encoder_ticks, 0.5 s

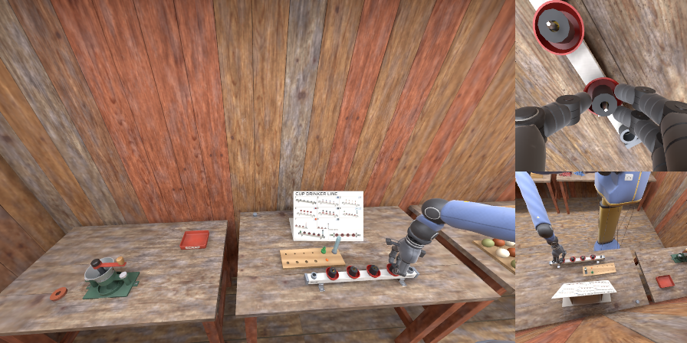R joints 65 95 -92 105 -62 -7 143, 459 -766 99, 4 -3 -100, 71 -70 5, 27, tips 0 -23 177, 15 26 178, -15 26 178. Torso joints 895. Base. Camera 141 -32 886, 85 -20 -49, -23 -97 -1
2792,3124,1003,3241,1347,1964,3678,27,0,-23,177,15,26,178,-15,26,178,895,0,0,2048

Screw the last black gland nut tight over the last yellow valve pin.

2750,3131,1037,3225,1365,2008,3053,33,0,-28,176,15,27,178,-15,28,178,895,0,0,2048
